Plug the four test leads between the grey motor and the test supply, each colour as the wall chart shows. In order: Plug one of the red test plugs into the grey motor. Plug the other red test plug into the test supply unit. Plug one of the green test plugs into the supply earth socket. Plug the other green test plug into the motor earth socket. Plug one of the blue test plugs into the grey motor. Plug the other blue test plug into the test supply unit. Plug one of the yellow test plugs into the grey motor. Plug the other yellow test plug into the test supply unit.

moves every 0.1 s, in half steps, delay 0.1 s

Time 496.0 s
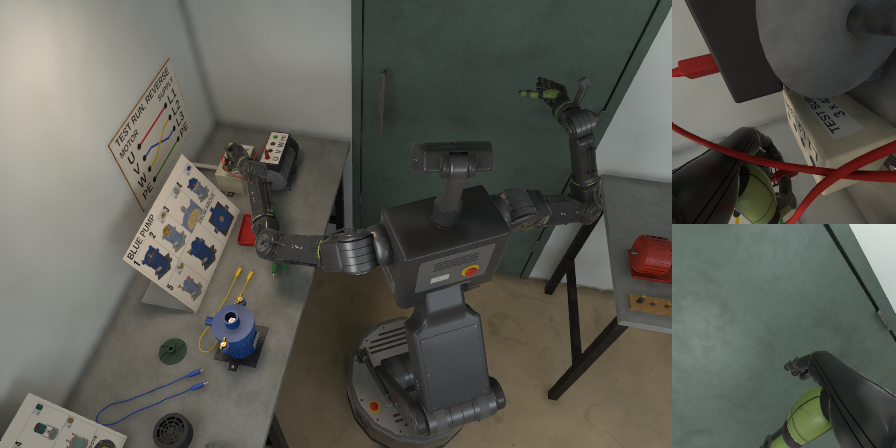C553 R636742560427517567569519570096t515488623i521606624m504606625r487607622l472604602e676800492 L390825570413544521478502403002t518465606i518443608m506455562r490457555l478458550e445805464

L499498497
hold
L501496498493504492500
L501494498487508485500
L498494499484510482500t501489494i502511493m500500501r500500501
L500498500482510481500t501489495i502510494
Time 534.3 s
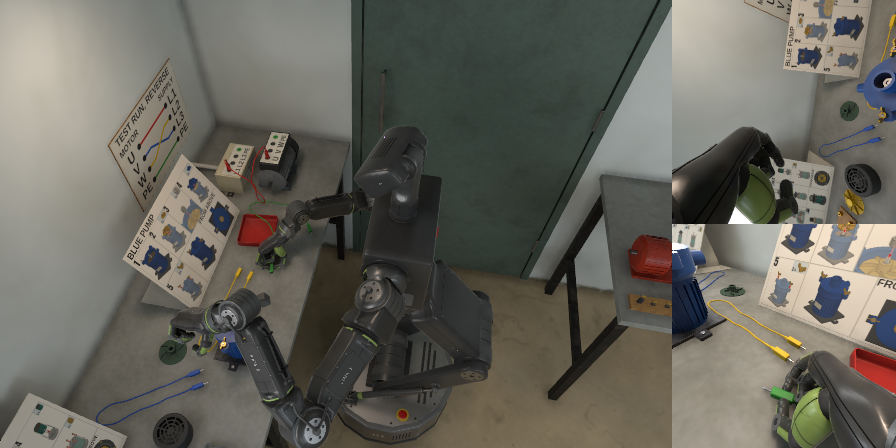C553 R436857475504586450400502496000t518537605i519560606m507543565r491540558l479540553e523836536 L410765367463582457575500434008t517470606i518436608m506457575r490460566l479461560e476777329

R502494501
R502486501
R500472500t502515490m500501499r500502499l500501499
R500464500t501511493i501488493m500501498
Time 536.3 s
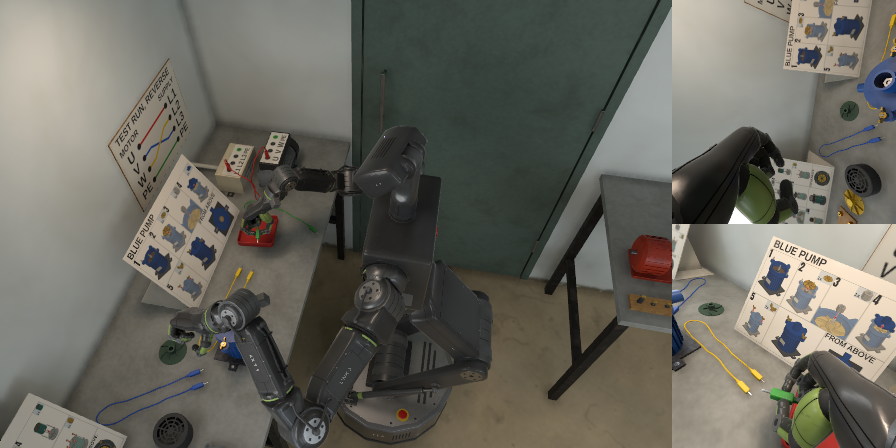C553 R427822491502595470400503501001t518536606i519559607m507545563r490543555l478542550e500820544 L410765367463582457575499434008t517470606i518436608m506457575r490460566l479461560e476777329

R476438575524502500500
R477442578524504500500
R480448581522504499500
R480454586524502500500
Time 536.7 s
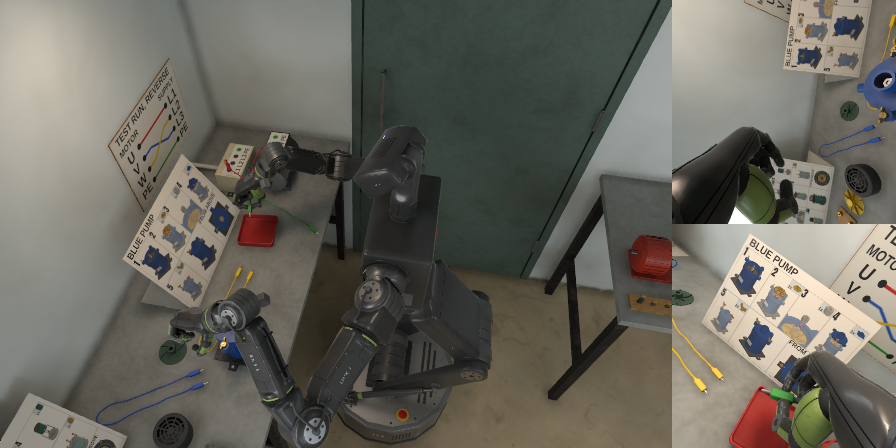C553 R421810509502599487400503503001t518536606i519559607m507545563r490543555l478542550e493808550 L410765367463582457575499434008t517470606i518436608m506457575r490460566l479461560e476776329

R481462588524502500500
R483468589525502498500t502509496i501491495
R484472592525504498500t501511494i501489493
R485476594527504499500t502513493i502487492
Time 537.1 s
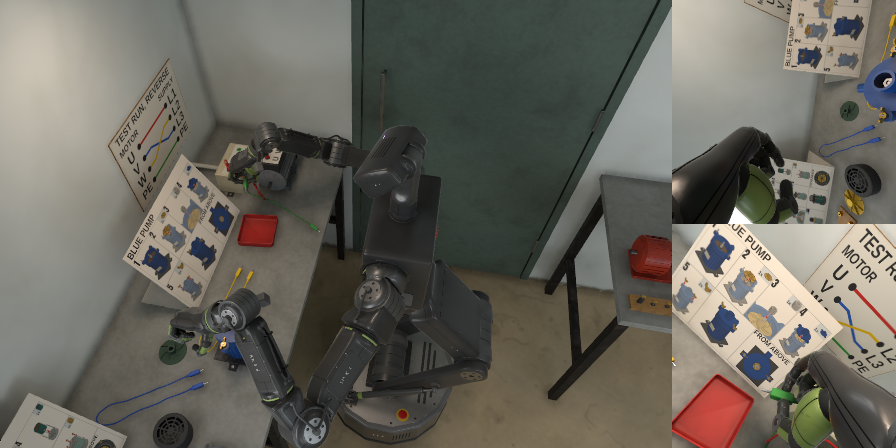C553 R416803529503600506400503506001t518536606i519559607m507545563r490543555l478542550e492799557 L410765367463582457575500434008t517470606i518436608m506457575r490460566l479461560e476776329

R485482594527502499500t502515492i503485491
R485488594527502499500t502517490i503484490
R485494594528502497500t502519488i504482488
R485498594528502497500
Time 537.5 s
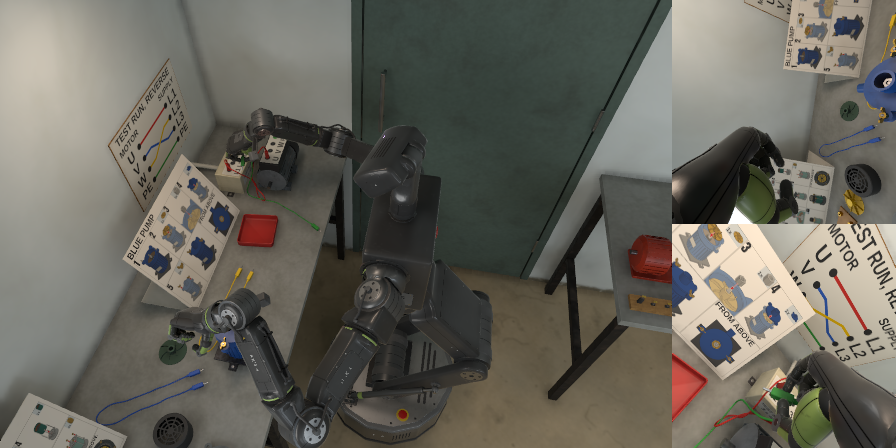C553 R412800551506596526400503508001t518536606i519559607m507545563r490543555l478542550e493792561 L410765368463582457575499434008t517470606i518436608m506457575r490460566l479461560e476776329

R485502594529502498500t502520488i503481487
R485508594530502496500t503520488
R485514594532504497500
R483522589535504496500
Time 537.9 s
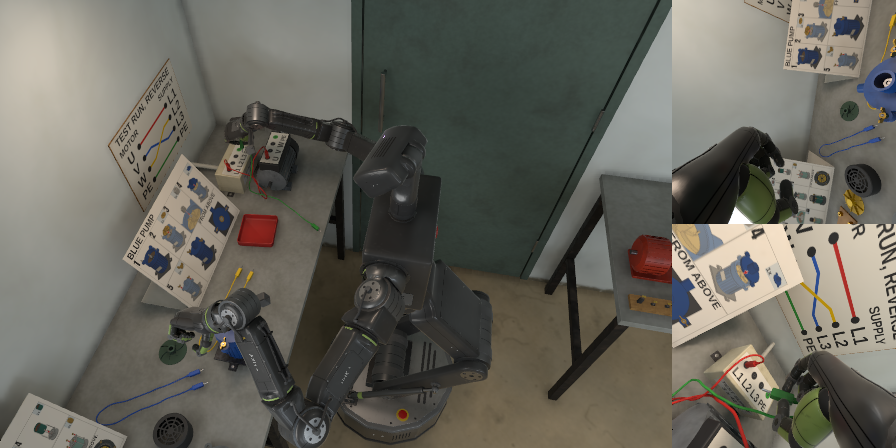C553 R408802573509588547401504511001t518536606i519559608m507545563r490543555l478542550e495789564 L410765368463582457575499434008t517470606i518436608m506457575r490460566l479461560e476776329

R480526586536502494500
R477530578535502496500
R476536566536502494500
R477540555536500494500
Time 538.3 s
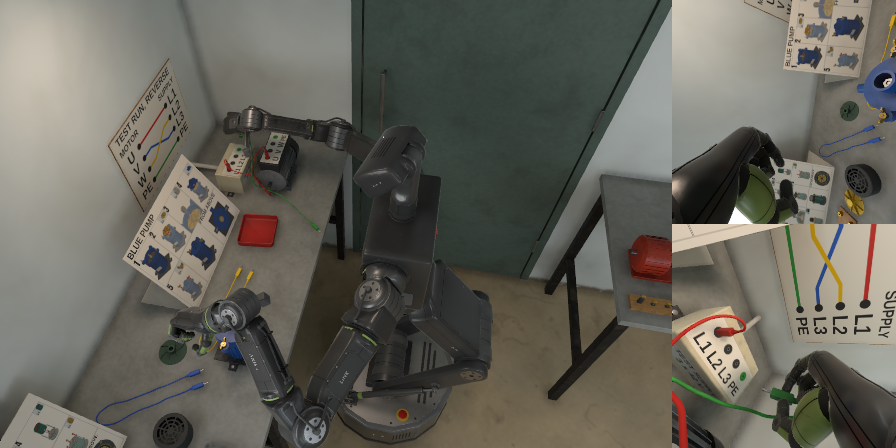C553 R403809591514572568401506515001t518536606i519559608m507545563r490543555l478542550e493789563 L410765368463582457575499434008t517470606i518436608m506457575r490460566l479461560e476776329

R477536540531500495500
R480534528526500497500
R484526517521500498500
R490518508514500498500
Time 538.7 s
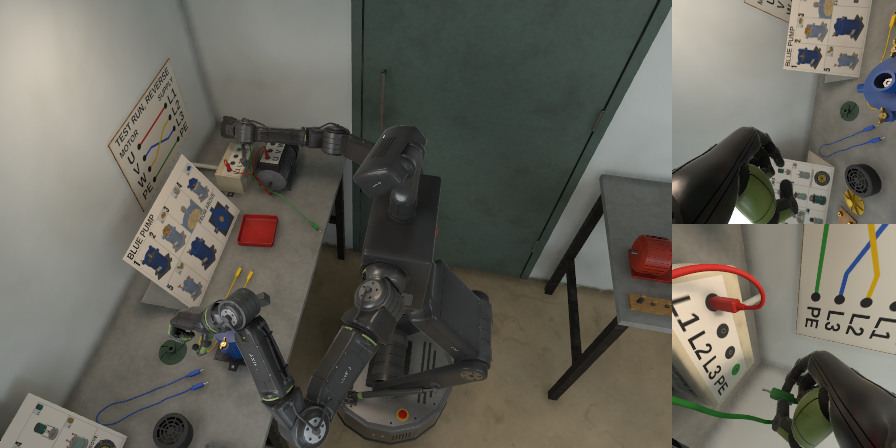C553 R399815599517556581402506517001t518536606i519559608m507545563r490543555l478542550e490791559 L410765368463582457575499434008t517470606i518436608m506457575r490460566l479461560e476776329

R495508502507500499500t502516491i503484490
Rt502511494i502488493m500500499
Rt501508496i502490495
hold
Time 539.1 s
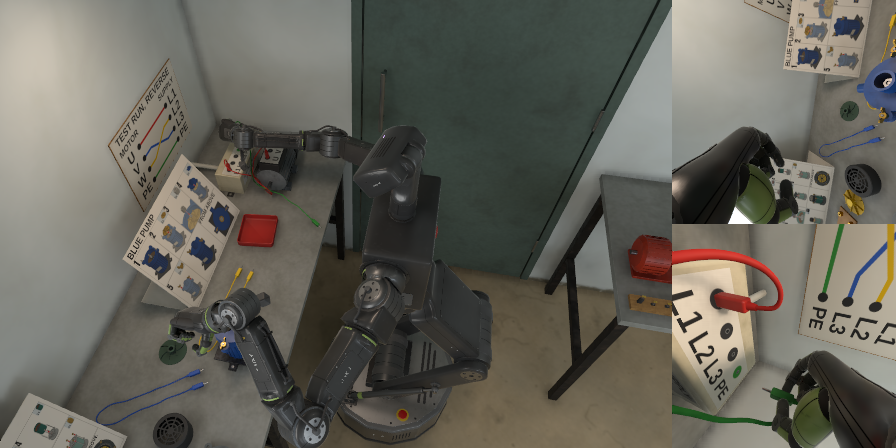C553 R398816599517553583402506517001t518536606i520559608m507545562r490543555l478542550e489792558 L410765368463582457575499434008t517470606i518436608m506457575r490460566l479461560e476776329

Ri500491494
hold
hold
R503498499
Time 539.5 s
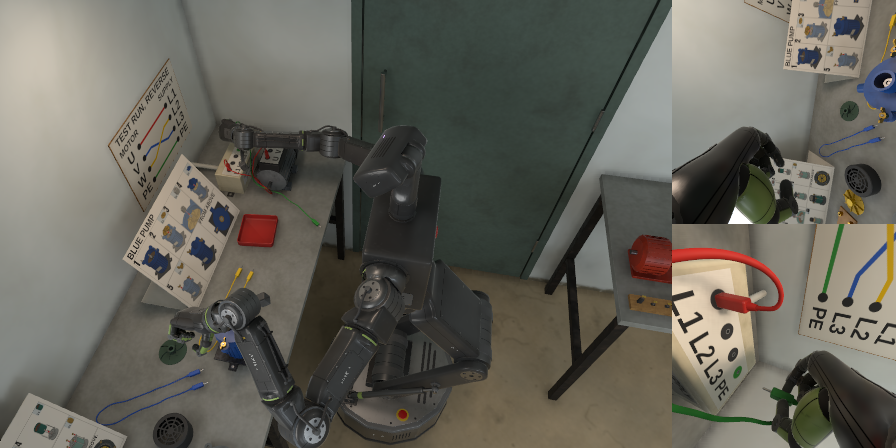C553 R398817599517554583402506517001t518536606i518559608m507545562r490543555l478542550e489792558 L410765368463582457575499434008t517470606i518436608m506457575r490460566l479461560e476776329

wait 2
R501506494505500503500
R499516488509500504500
R498522486511500505500
R499524488511500505500
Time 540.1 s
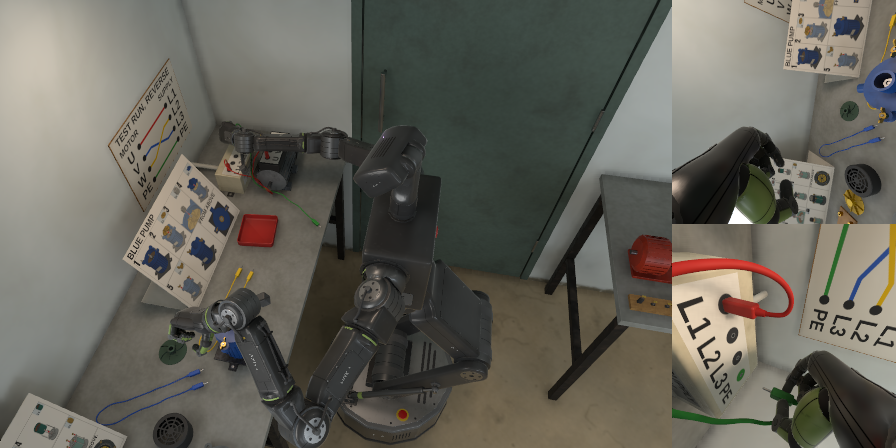C553 R397819597516550585402503517001t518536606i518559608m507545562r490543555l478542550e489794557 L410765368463582457575499434008t517470606i518436608m506457575r490460566l479461560e476776329

R501520494
R503514499503500499500
hold
R502502501
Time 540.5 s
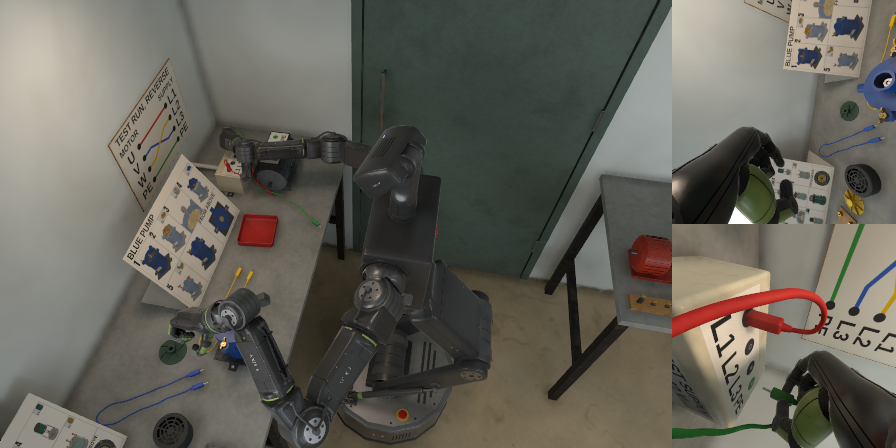C553 R397823596516547587401502517001t518536606i518559608m507545562r490543555l478542550e489796555 L410765368463582457575499434008t517470606i518436608m506457575r490460566l479461560e476776329

hold
hold
R503502499
R503506499499500502500
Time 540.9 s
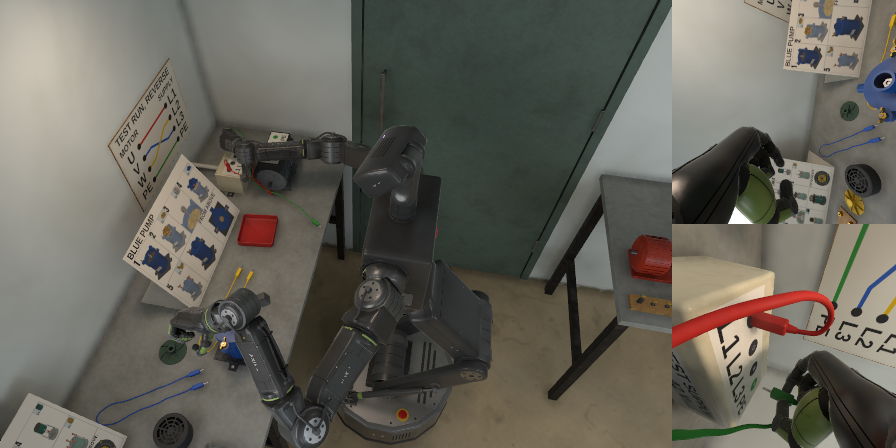C553 R397824596516547587401502517001t518536606i518559608m507545562r490543555l478542550e489796555 L410765368463582457575499434008t517470606i518436608m506457575r490460566l479461560e476776329

R503508499
R502508501
R502506501
R502506501
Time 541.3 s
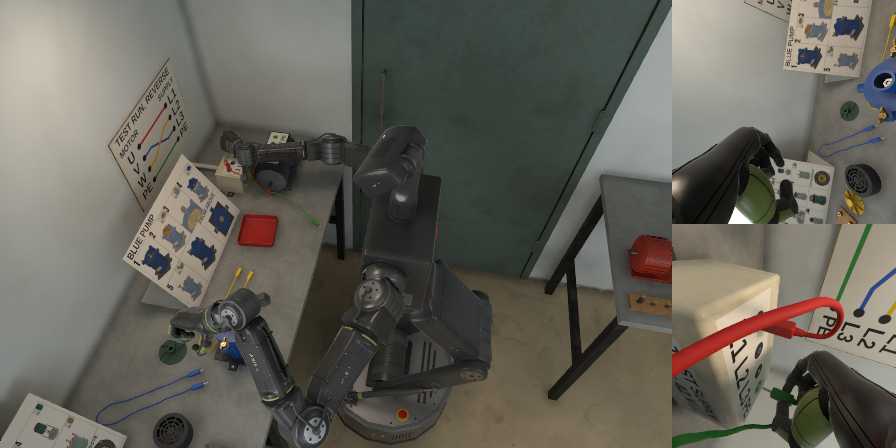C553 R397826596516547587401501517001t518536606i518559608m507545562r490543555l478542550e489797555 L410765368463582457575499434008t517470606i518436608m506457575r490460566l479461560e476776329

R502506501
R503504499
R504504500
R504506502
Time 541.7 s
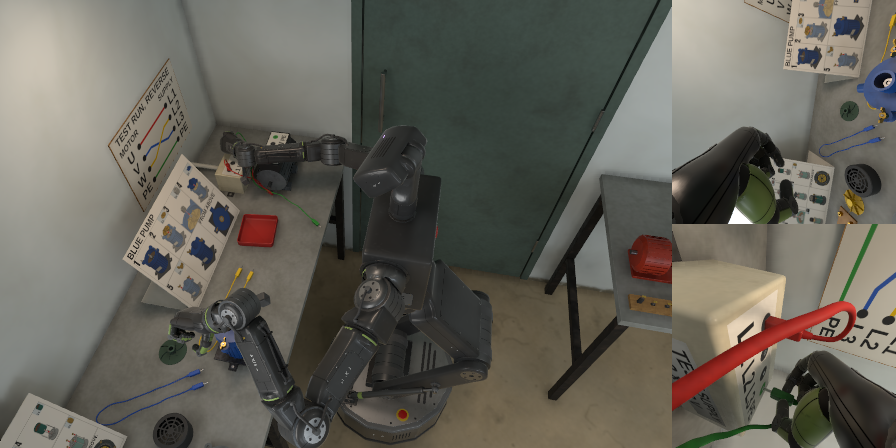C553 R397827596516547587401501517001t518536606i518559608m507545562r490543555l478542550e489798555 L410765367463582457575499434008t517470606i518436608m506457575r490460566l479461560e476776329

R503506503
R502506501t500510495i502490494m500500501
Rt501512494i503488493
Rt501514492i503486491
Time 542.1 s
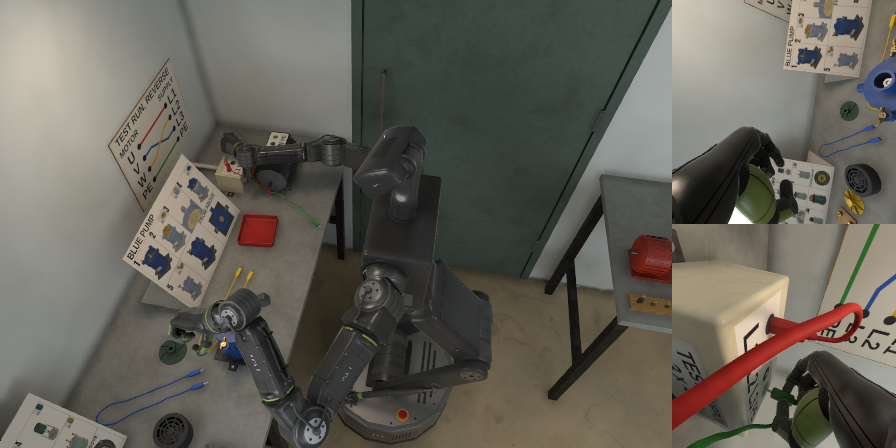C553 R397828596515547587401501517001t517536606i518559607m507545562r490543555l478542550e489798554 L410765367463582457575500434008t517470606i518436608m506457575r490460566l479461560e476776329

R504504502t502516491i502484489
Rt502517491i500482488
Rt504519489i503481486
hold
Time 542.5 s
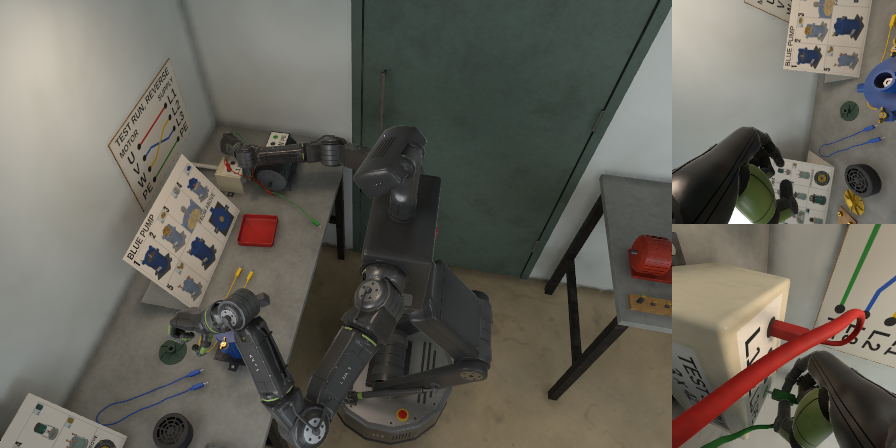C553 R396828596515547587401501517001t516536606i519559608m507545563r490543555l478542550e489798554 L410765367463582457575499434008t517470606i518436608m506457575r490460566l479461560e476776329

hold
hold
R507506503500500509500
R509510504499500517500e518508513
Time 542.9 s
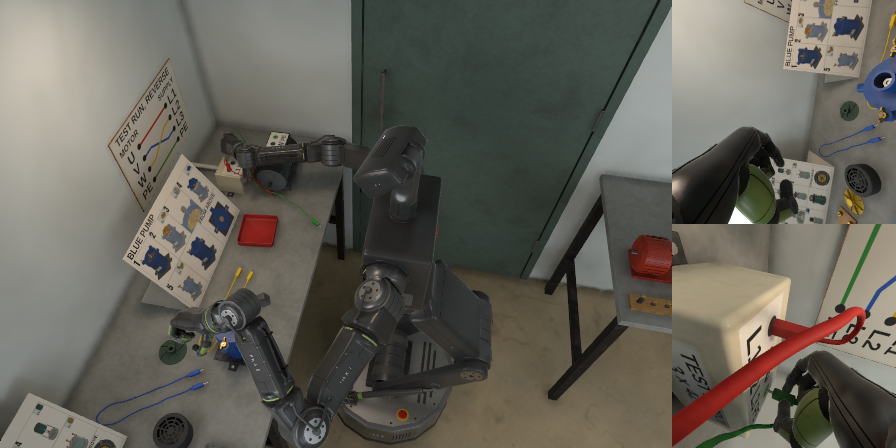C553 R397828596515547587401500517001t516536606i518559608m507545563r490543555l478542550e490799555 L410765367463582457575499434008t517470606i518436608m506457575r490460566l479461560e476776329

R507514503498500514500
R505514503
R505516503500500500500
R504522502
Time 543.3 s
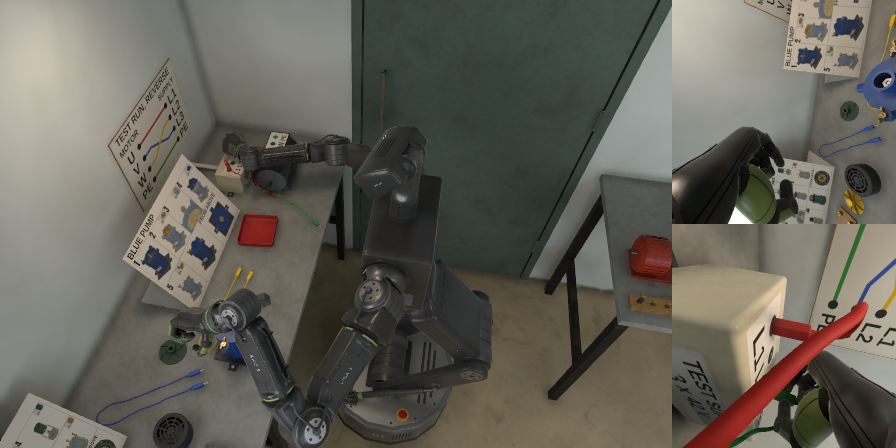C553 R397829596511549586402491517001t516536606i518559608m507545563r490543555l478542550e492799556 L410765367463582457575500434008t517470606i518436608m506457575r490460566l479461560e476777329

R504524502
R505524503
R505524503
R506522501
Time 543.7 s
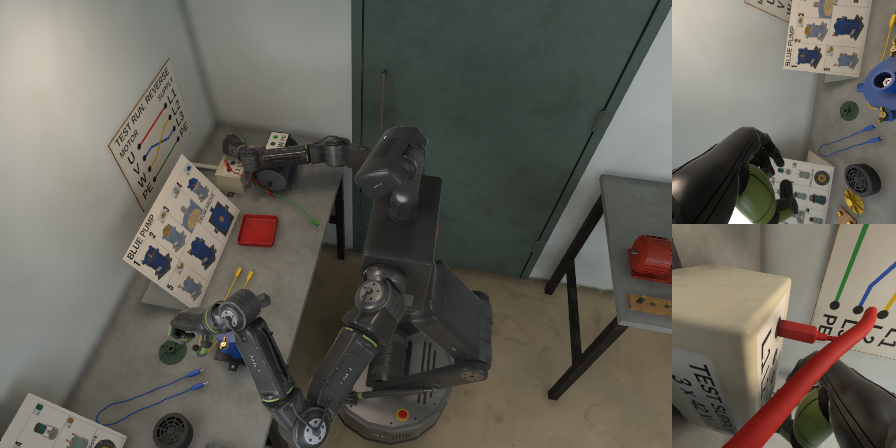C553 R397831596511549587402491517001t514537606i518559608m507545563r490543555l478542550e491800555 L410765367463582457575500434008t517470606i518436608m506457575r490460566l479461560e476777330

R506522501
R506522501
Rt507519489
R504520500
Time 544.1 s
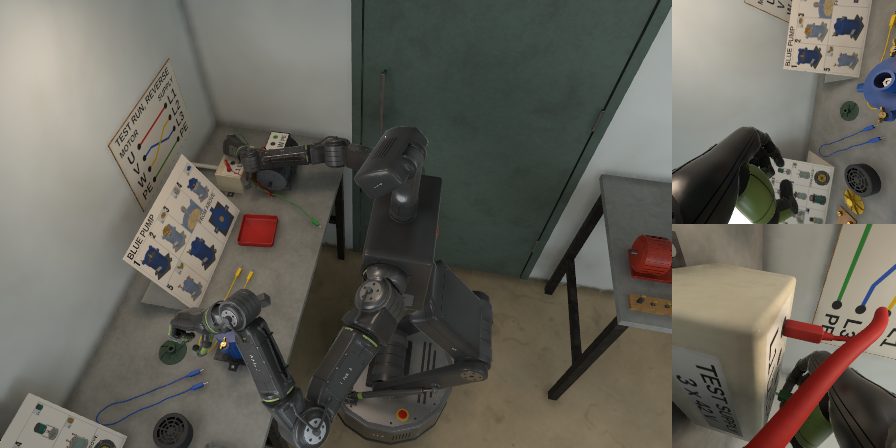C553 R397832596511549587402491517000t514537606i518559607m507545563r490543555l478542550e491800555 L410765367463582457575500434008t517470606i518436608m506457575r490460566l479461560e476777329

hold
R505518498
hold
hold
R506510501
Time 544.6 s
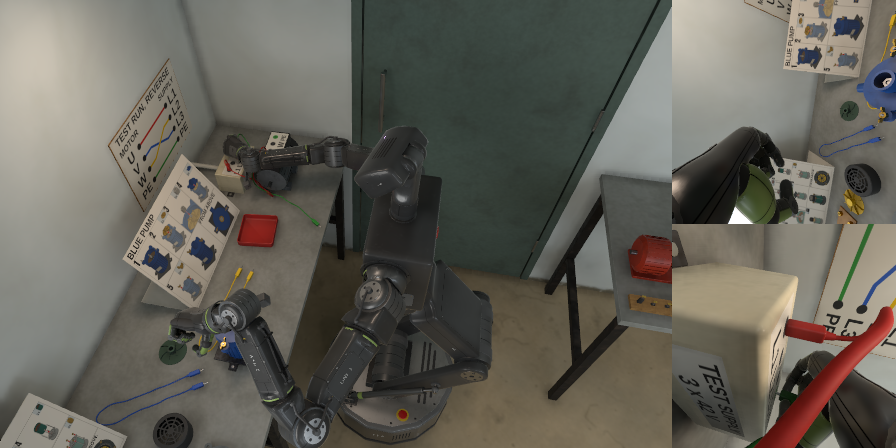C553 R397832596511549587402491517000t514537606i518559607m507545563r490543555l478542550e491800555 L410765367463582457575500434008t517470606i518436608m506457575r490460566l479461560e476777330

R507504503501500498500t506514492i503485491
R507502503t502505498i501494498
Rt500499500i500501500
Rt499498500i499502500
